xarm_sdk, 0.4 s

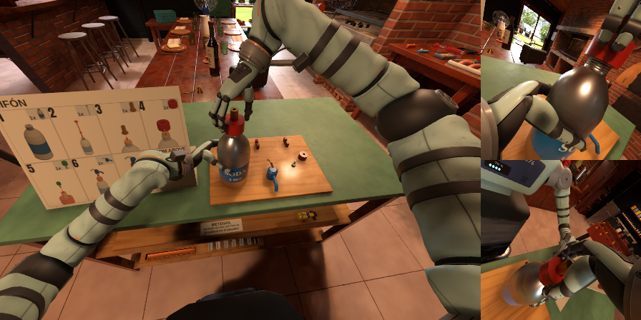R 508 -51 243, 0 0 -100, -44 90 0, 55, tips 13 5 105, 20 73 106, 5 72 106. L 511 -43 120, -20 -93 -31, -98 21 0, 81, tips 13 11 103, 17 -87 104, 3 -87 105. Base. Camera 206 -13 465, 64 -12 -76, -14 -99 4
right.set_servo_cartesian([508.3, -50.6, 243.4, -179.9, 0.1, -154.0])
right.set_gripper_position(578)
right.move_thumb(12.9, 5.5, 104.8)
right.move_index(20.4, 73.4, 105.8)
right.move_middle(5.1, 72.5, 105.7)
left.set_servo_cartesian([510.5, -42.8, 120.1, 179.6, -72.1, -102.0])
left.set_gripper_position(850)
left.move_thumb(12.7, 11.3, 102.7)
left.move_index(17.3, -86.9, 104.0)
left.move_middle(3.3, -86.8, 105.2)
base.move(0.0, 0.0, 0.0)

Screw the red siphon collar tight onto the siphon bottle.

right.set_servo_cartesian([508.5, -49.8, 241.9, -179.9, 0.0, -162.1])
right.set_gripper_position(319)
right.move_thumb(12.9, 14.3, 104.8)
right.move_index(19.5, 67.9, 105.4)
right.move_middle(5.1, 64.4, 105.4)
left.set_servo_cartesian([510.6, -42.8, 120.2, 179.5, -72.1, -101.8])
left.set_gripper_position(740)
left.move_thumb(12.3, -1.1, 104.8)
left.move_index(17.1, -69.6, 106.7)
left.move_middle(4.3, -73.8, 106.2)
